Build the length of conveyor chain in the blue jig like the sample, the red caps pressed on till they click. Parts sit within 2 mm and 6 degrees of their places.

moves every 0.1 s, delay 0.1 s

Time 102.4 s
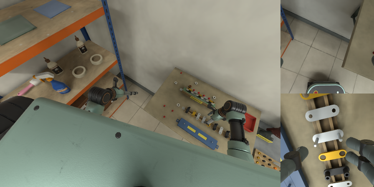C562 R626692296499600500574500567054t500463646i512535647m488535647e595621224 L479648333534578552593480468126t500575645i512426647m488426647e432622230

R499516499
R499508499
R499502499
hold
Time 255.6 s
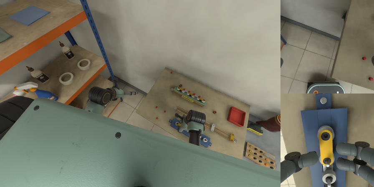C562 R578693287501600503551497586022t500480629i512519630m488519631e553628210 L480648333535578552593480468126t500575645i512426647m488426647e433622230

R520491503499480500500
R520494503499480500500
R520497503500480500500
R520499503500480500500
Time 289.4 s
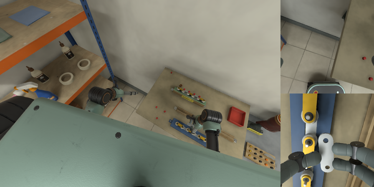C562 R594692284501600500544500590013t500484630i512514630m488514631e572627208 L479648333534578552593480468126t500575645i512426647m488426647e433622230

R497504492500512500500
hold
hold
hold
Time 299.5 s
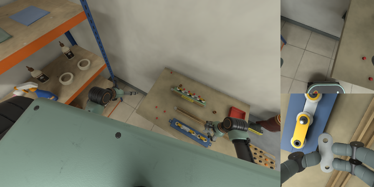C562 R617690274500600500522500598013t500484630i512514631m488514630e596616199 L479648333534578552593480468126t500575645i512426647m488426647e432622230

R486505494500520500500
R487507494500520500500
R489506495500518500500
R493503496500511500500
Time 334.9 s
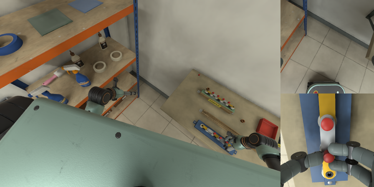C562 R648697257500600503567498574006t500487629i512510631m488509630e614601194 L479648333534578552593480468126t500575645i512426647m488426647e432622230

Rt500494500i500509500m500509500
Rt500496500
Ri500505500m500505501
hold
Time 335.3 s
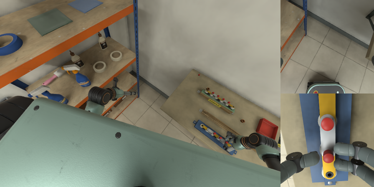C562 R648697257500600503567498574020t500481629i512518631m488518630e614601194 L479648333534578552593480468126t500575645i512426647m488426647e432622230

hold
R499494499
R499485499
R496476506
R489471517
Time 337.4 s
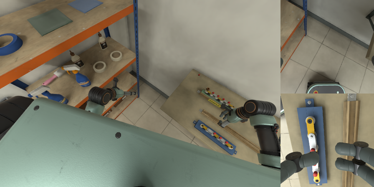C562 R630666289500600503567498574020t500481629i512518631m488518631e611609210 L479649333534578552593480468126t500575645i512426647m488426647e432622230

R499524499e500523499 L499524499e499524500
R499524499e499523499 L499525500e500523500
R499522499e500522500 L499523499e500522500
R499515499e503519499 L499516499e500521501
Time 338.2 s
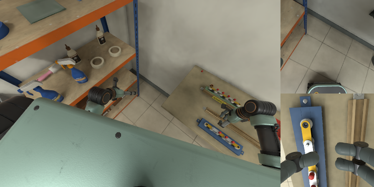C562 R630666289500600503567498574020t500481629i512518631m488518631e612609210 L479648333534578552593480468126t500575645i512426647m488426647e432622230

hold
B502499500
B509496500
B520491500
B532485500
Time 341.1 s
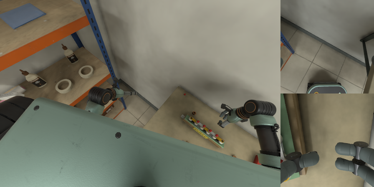C562 R630666289500600503567498574020t500481629i512518631m488518631e612609210 L479648333534578552593480468126t500575645i512426647m488426647e432622230

R489502518500489498500
R484502525500485498500
R482503527500482498500
R481503528500481497500
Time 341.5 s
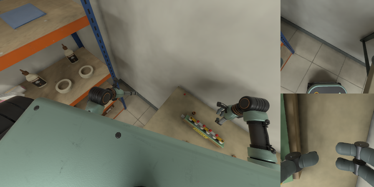C562 R625667296501600503554497584021t500480629i512519631m488518631e602617220 L479648333534578552593480469126t500575645i512426647m488426647e432622230

R482504526500482497500
R482505527500481497500
R483506526500481498500
R482507528500481498500
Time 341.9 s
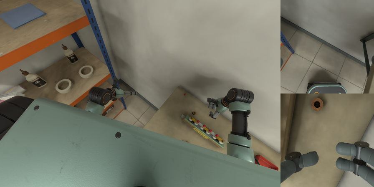C562 R619669308504600503530496595022t500480629i512519631m488519631e591622232 L479648333534578552593480469126t500575645i512426647m488426647e433622230

R482508527500482497500
R482508527501482497500
R483508526501482498500
R483509526501481498500
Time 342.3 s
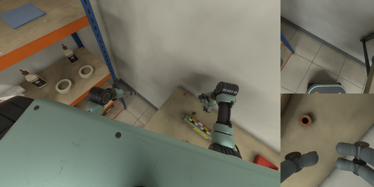C562 R612673319506600505504495600022t500480629i512519631m488519631e582623243 L479648333534578552593480469126t500575645i512426647m488426647e433622230

R483510525500482497500
R483511526500481497500
R483511526500481497500
R483512526501481498500
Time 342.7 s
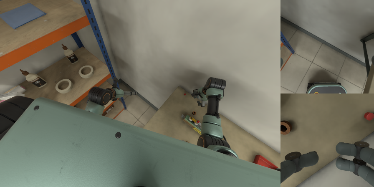C562 R605677330508599506477496597022t500480629i512519631m488519631e575621253 L479648333534578552593480469126t500575645i512426647m488426647e433622230

R483512525501482498500
R485512524501482498500
R485512524500482497500
R486512521500484498500
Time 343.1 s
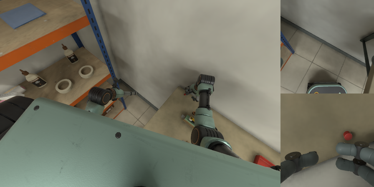C562 R600682340509599509456496589022t500480629i512519631m488519631e571619259 L479648333534578552593480469126t500575645i512426647m488426647e433622230

R489509517500487498500
R494505509
R498500502501498500500
R500499499
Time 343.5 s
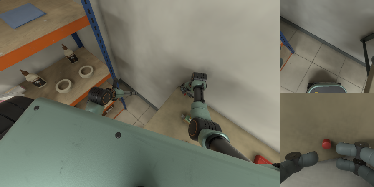C562 R596686347510599510440498580022t500480629i512519631m488519631e569615266 L479648332535578552593480469126t500575645i512426647m488426647e433622229

hold
R500499499500500500500
hold
hold
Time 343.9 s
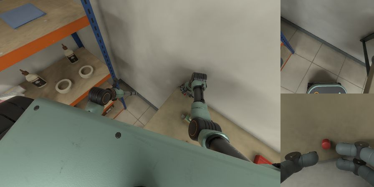C562 R596686347510599510440498580022t500480629i512519631m488519631e569615266 L479648333535578552593480468126t500575645i512426647m488426647e433622230

R500503497
R501507496
R501511496
R500512498
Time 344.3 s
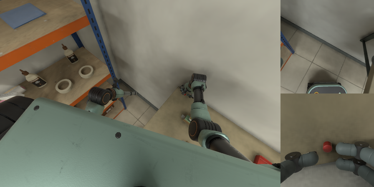C562 R596689347509599510440498580022t500480629i512519631m488519631e569616265 L479648333535578552593480468126t500575645i512426647m488426647e433622230

R500511499
R500508500
hold
hold
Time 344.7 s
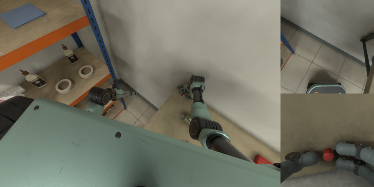C562 R596693347509599510440498580022t500480629i512519631m488519631e570615266 L479648333535578552593480468126t500575645i512426647m488426647e433622229

R500499498
Rt500505501i500495500m500495500
hold
Rt500505500i500495500m500495500
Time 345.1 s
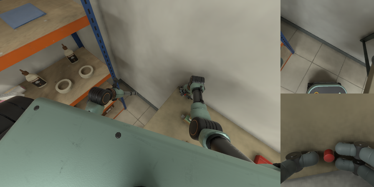C562 R596693347509599510440498580015t500483630i512516631m488516631e570615266 L479648333535578552593480468126t500575645i512426647m488426647e433622230

Rt500504500i500495500m500495500
Ri500495500m500495500
Rt500503500i500495500m500495500
Rt500501500i500495500m500494500
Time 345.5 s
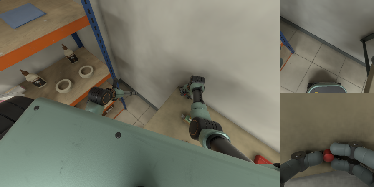C562 R596693347509599510440498580008t500487630i512511631m488511631e570615266 L479648333535578552593480468126t500575645i512426647m488426647e433622230

Rt500499499i500495499m500500499
Rt500500499i500497500m500499499
Rt500503498i500500499m500498498
Rt500504498m500497498
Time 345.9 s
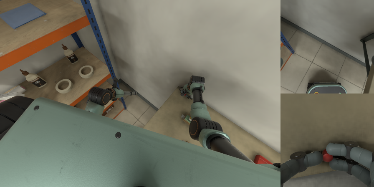C562 R596693347509599510440498580005t500486630i512507631m488510631e570615266 L479648333535578552593480468126t500575645i512426647m488426647e433622230

Rm500497499
Rt500502499i500499499
hold
hold
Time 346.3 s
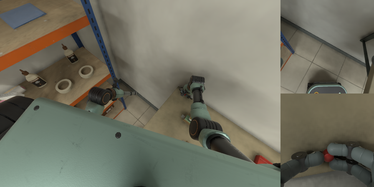C562 R596693347509599510440498580004t500487629i512508630m488510631e570615266 L479648333535578552593480468126t500575645i512426647m488426647e433622230

Rt500501500i500499500m500499500
Rt500500499i500501500m500500499
Rt500498500i500502500m500502500
Rt500497500i500503500m500503500
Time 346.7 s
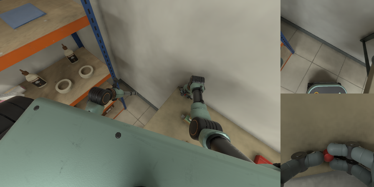C562 R596693347509599510440498580006t500487629i512509630m488511631e570615266 L479648333535578552593480468126t500575645i512426647m488426647e433622230

Rt500496500i500504500m500504500
Rt500493500i500509500m500508500
Rt500495500
hold
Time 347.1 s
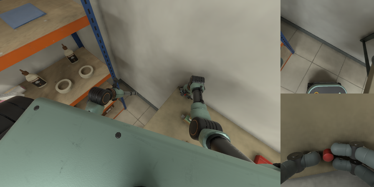C562 R596693347509599510440498580019t500480629i512516630m488517631e570615266 L479648333535578552593480468126t500575645i512426647m488426647e433622230

hold
hold
R500495499
R500487499
R500483499
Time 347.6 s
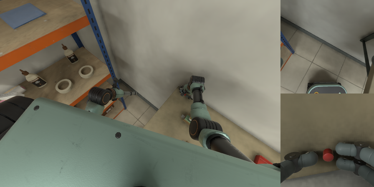C562 R596692347510599510440497580022t500479629i512519630m488519631e569615265 L479648333535578552593480468126t500575645i512426647m488426647e433622229

R499484499
R499488499
hold
hold
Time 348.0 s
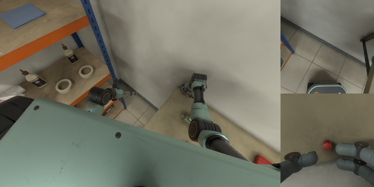C562 R596687347510599511440497580022t500479629i512519630m488519631e569616265 L479648333535578552593480468126t500575645i512426647m488426647e433622230

hold
hold
R500507499
R500514498
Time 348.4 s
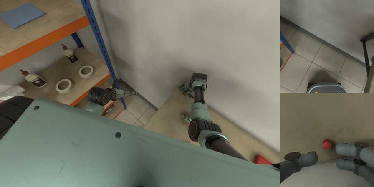C562 R596686347509599510440498580022t500479629i512519630m488519631e569616265 L479648333535578552593480468126t500575645i512426647m488426647e433622230

R500516498
R501512499
R501507499
hold
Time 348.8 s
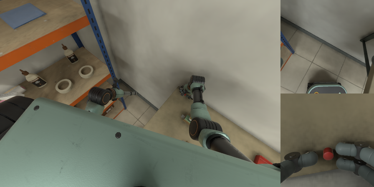C562 R596693346509599510440498580022t500479629i512519630m488519631e570615266 L479648333535578552593480468126t500575645i512426647m488426647e433622230

hold
Rt500505500i500496500m500495499
Rt500506500i500495500m500494499
hold
Rt500504500i500495500m500495500
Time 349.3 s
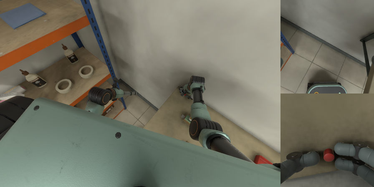C562 R596693346509599510440498580014t500484629i512515630m488515631e570615266 L479648333535578552593480468126t500575645i512426647m488426647e433622230

Ri500495500m500495500
Rt500502500i500495500m500495500
Rt500503500i500495500m500495500
Rt500499500i500495500m500499500
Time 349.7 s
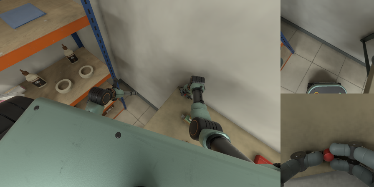C562 R596693346509599510440498580006t500486629i512510630m488510631e570615266 L479648333535578552593480468126t500575645i512426647m488426647e433622230

Ri500498500m500501500
Rt500502499m500498499
Rt500504498i500500499
Rt500503499
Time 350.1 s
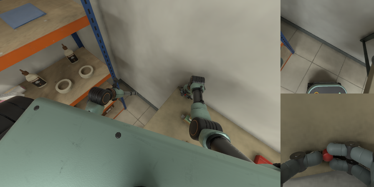C562 R596693346509599510440498580005t500486629i512508631m488510631e570615266 L479648333535578552593480468126t500575645i512426647m488426647e433622230

Rt500503499i500499499m500497499
hold
hold
Ri500498499
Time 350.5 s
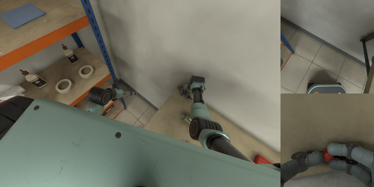C562 R596693346509599510440498580004t500487629i512509630m488509631e570615266 L479648333535578552593480468126t500575645i512426647m488426647e433622230

hold
hold
hold
R500497499
R501492497
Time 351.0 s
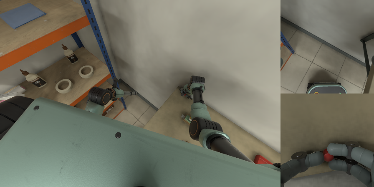C562 R596693346509599510440498580004t500488629i512508630m488509631e570615266 L479648333535578552593480468126t500575645i512426647m488426647e433622230

R504483485
R507475472t500503499i500498499
R510469461m500497498
R511466456i500497499
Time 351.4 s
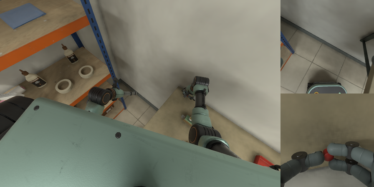C562 R598686339510599511440497580004t500488629i512508630m488509631e569619259 L479648332535578552593480468126t500575645i512426647m488426647e433622229

R512467453m500496498
R512469454
R512472454
R512474454
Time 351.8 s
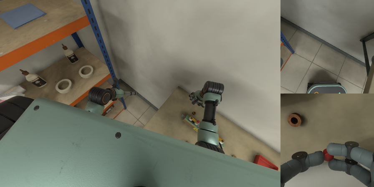C562 R603671319510599511439497580003t500488629i512508630m488508631e574626238 L479648333535578552593480468126t500575645i512426647m488426647e433622230

R509481462
R507487473
R504493485
hold
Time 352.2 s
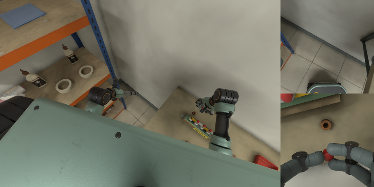C562 R606665307510599511440497580003t500488629i512508630m488508631e581626227 L479648333535578552593480468126t500575645i512426647m488426647e432622230

hold
hold
hold
B496504493
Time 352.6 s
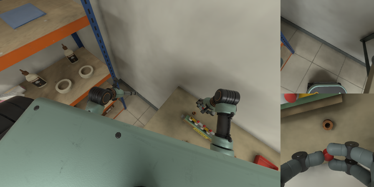C562 R606665307509599510440497580003t500488629i512508630m488508631e581626226 L479648333534578552593480468126t500575645i512426647m488426647e433622230

B487512481
B477523465
B468533452
B462541441
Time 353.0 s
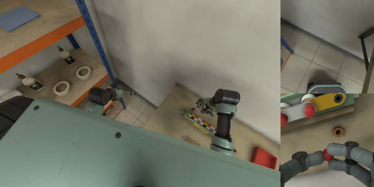C562 R605666306509599510440497580003t500488629i512508630m488508631e578626224 L478648332534578552593480469126t500575645i512426647m488426647e429622228

B457546435
R498499500 B455548430
B455549429
B459545433
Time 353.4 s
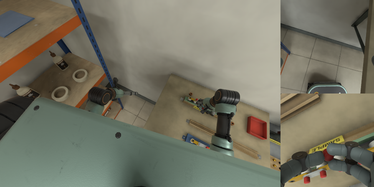C562 R606665307509599510440497580003t500488629i512508630m488508631e581626227 L480648333534578552593480468126t500575645i512426647m488426647e433622231

B463540441
B469532451
B477525463
B487514479
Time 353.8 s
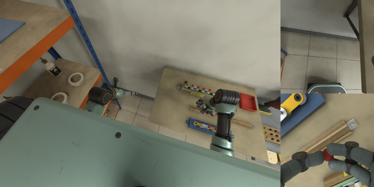C562 R607665307510599511440497580003t500488629i512508630m488508631e582626227 L480648333535578552593480468126t500575645i512426647m488426647e434622231

hold
hold
hold
hold
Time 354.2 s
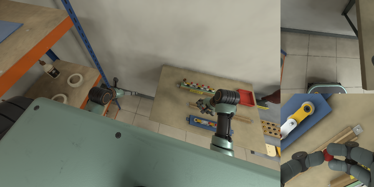C562 R606666307509599510440497580003t500488629i512508630m488508631e580626226 L479648333534578552593480469126t500575645i512426647m488426647e432622230

R498498498
hold
hold
hold
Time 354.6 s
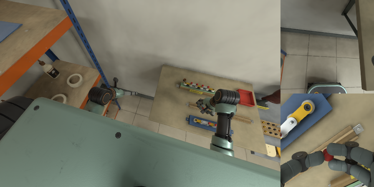C562 R606665307510599510440497580003t500488629i512508630m488508631e581626226 L480648333535578552593480468126t500575645i512426647m488426647e433622230

hold
hold
R503502494500507500500
R505504488501515500500
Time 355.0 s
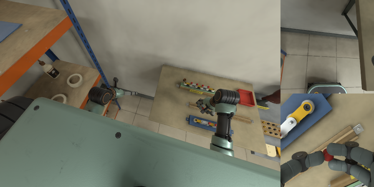C562 R606666306510599510442498582003t500488629i512508630m488508631e581626225 L479648333534578552593480468126t500575645i512426647m488426647e432622230

R506505485501519500500
R506506485501519500500
R506507486500519500500
R507508486500519500500i500498498m500498499
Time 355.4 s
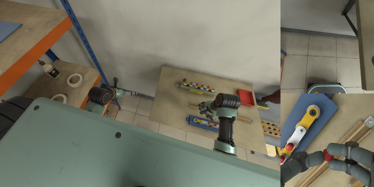C562 R609668302512599508463497593003t500488629i512508630m488508631e583626222 L479648333535578552593480468126t500575645i512426647m488426647e433622230

R506508486500519500500
R506508487501519499500
R506509487501519499500
R506509486501519500500
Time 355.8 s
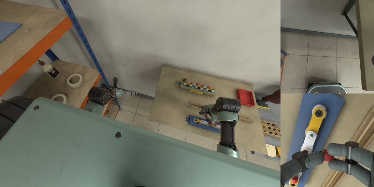C562 R612673295515599505493496600003t500488629i512508630m488509631e585625216 L479648333534578552593480468126t500575645i512426647m488426647e433622230

R506509487501519500500
R506510487500520500500
R505510488500519500500
R505509488500518500500
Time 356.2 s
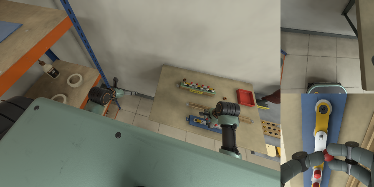C562 R614677290515599501520496598003t500488629i512508630m488509631e587624213 L479648333534578552593480468126t500575645i512426647m488426647e433622230

R503508492501512500500
R501506496
R499503499
hold
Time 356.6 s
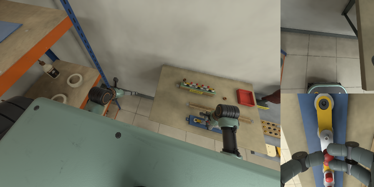C562 R615680288515599500530495595003t500488629i512508630m488509631e587623211 L479648333534578552593480468126t500575645i512426647m488426647e433622230

hold
hold
hold
R492499501502500499500
R485499503504499499500
